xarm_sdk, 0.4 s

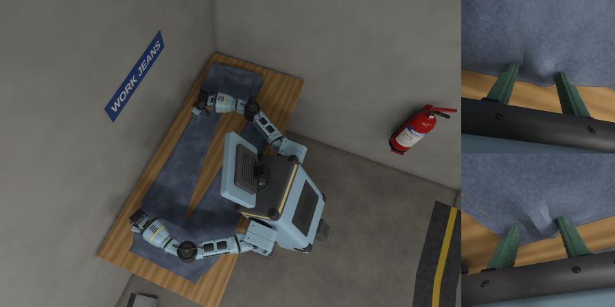R 736 -405 817, 31 -5 -95, 15 99 0, 54. L 717 401 817, 25 6 -97, -21 98 1, 54. Base. Camera 93 558 2562, 16 -40 -90, -92 -39 0
right.set_servo_cartesian([735.8, -404.7, 817.1, 180.0, 18.5, 171.4])
right.set_gripper_position(415)
left.set_servo_cartesian([717.3, 400.9, 816.8, 179.6, 15.1, -168.1])
left.set_gripper_position(418)
base.move(0.0, 0.0, 0.0)

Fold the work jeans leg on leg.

right.set_servo_cartesian([737.2, -401.6, 812.1, 180.1, 18.0, 171.7])
right.set_gripper_position(289)
left.set_servo_cartesian([718.8, 398.7, 812.7, 179.1, 14.8, -168.3])
left.set_gripper_position(311)
